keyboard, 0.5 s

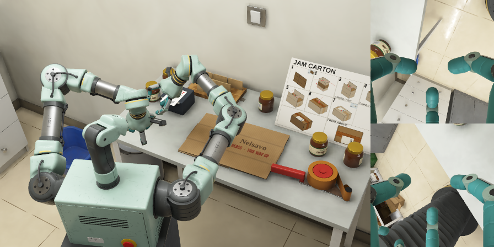R -198 1170 1476, -61 79 5, 76 61 -24, 58, tips 0 -40 147, 31 18 147, -31 18 147. L -253 1177 1316, -8 94 33, 25 34 -91, 44, tips 0 30 132, 26 -15 132, -26 -15 133. Base. Camera 1380, -5 65 75, 100 7 0

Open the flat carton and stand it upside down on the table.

R> a1 r1 s1 x20 thumb 0 9 0 index -7 -4 0 middle 7 -4 0 L> a1 s1 B 6 0 -2.0
